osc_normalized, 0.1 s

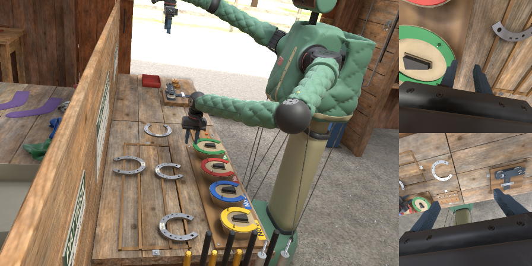R 755 -270 1370, 0 0 -100, 0 -100 0, 110. L 648 225 948, 1 0 -100, 100 -2 1, 33. Base. Camera 976 1531 1664, -24 -86 -44, -97 19 15

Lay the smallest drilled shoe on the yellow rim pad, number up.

[0.003, 0.001, -0.001, 0.000, 0.000, 0.000, -1.00, 0.137, 0.079, -0.042, -0.001, 0.003, -0.187, 0.27, 0.000, 0.000, 0.000]
